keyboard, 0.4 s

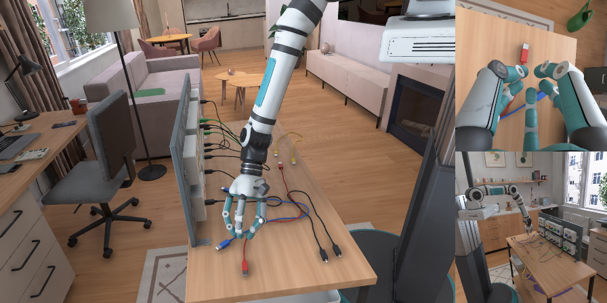R -8 535 528, -22 79 -58, -80 19 56, 25, tips 0 -20 147, 19 -6 147, 12 16 147, -12 17 146, -20 -6 147. Base. Camera 1410, -4 48 87, 100 9 0

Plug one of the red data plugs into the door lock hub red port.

> a1 f14 w11 q17
